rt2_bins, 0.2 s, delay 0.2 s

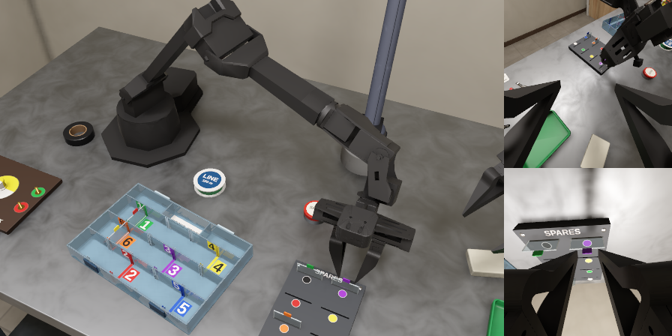R 331 20 56, 45 -6 -89, 13 99 0, 25. L 281 190 174, 44 -63 -64, -81 -58 0, 66. Camera 796 23 728, -67 -23 -70, -31 95 -1

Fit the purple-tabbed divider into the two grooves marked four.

0 128 128 128 128 128 128 160 128 128 128 128 128 128 0
